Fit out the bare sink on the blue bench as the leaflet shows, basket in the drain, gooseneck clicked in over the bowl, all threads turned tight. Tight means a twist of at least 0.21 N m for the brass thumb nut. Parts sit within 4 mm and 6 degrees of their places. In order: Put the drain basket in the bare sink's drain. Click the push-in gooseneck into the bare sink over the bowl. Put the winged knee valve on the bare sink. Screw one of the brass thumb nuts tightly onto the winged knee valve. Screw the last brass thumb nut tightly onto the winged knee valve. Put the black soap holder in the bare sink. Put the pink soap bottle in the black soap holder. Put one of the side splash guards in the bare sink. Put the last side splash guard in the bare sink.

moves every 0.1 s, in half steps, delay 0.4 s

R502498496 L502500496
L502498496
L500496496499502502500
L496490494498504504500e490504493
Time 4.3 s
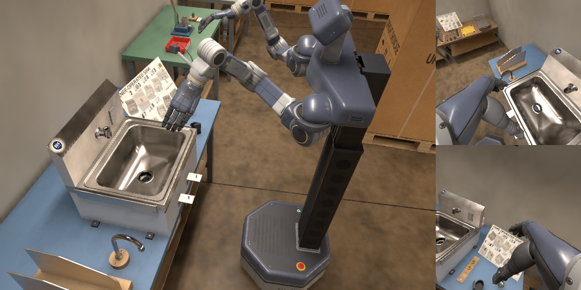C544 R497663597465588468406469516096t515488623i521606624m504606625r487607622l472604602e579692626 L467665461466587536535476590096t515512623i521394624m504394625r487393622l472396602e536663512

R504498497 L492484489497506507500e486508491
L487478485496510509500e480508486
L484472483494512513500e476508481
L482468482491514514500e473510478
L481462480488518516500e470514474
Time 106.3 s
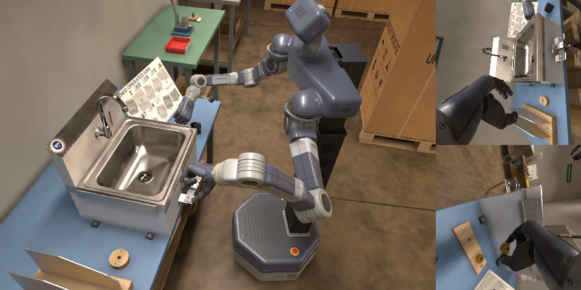C544 R456758557443582497506500400011t515528624i516564625m506545563r490542556l478542551e547730620 L484689397447582478550510414037t515479624i524427625m506427625r490459566l478461560e575700394

R539436430500496500500
R539448419500494500500
R537458414
R537472409498496499500e439476461
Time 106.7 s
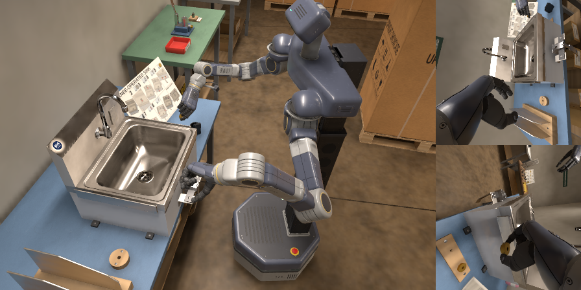C544 R464738548443582495509500400011t515528624i516564625m506545563r490542556l478542551e540723623 L484689397447582478550510414037t515479624i524427625m506427625r490459566l478461560e575700394

R536486404497494501500t503517495r500501500e441480451
R530500401
R528510402500496500500
R522522404500496500500
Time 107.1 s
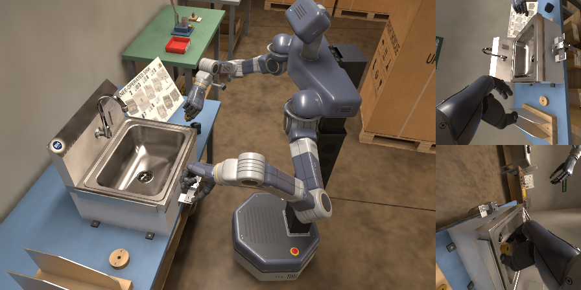C544 R472726530443582493513501401011t515528624i516564625m506545563r490542556l478542551e527717619 L484689397447582478550510414037t515479624i524427625m506427625r490459566l478461560e575700394

R517530406499496502500
R513540409499496502500
R510548411497496501500e482508431
R505554416497496501500
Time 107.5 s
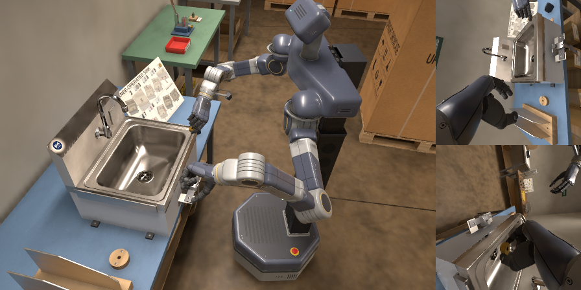C544 R478726507444582491516500401011t516528624i516564625m506545563r490543556l478542551e515714606 L484689397447582478550510414037t515479624i524427625m506427625r490459566l478461560e575700394

R500558418500496500500
R496566422500496500500
R492572429497496501500
R489570441
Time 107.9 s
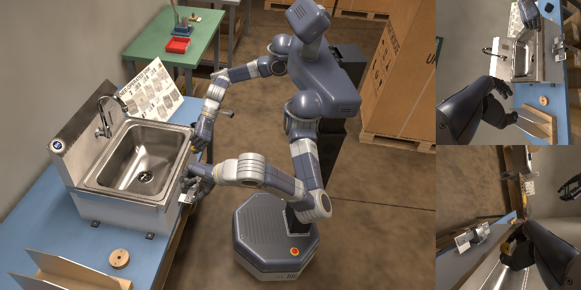C544 R480735486444582490518500402011t516528624i516564625m506545563r490543556l478542551e508715589 L484689396447582478550510414037t515479624i524427625m506427625r490459566l478461560e575700394

R489562450499498502500
R491550464499498502500
R493538479
R492532489
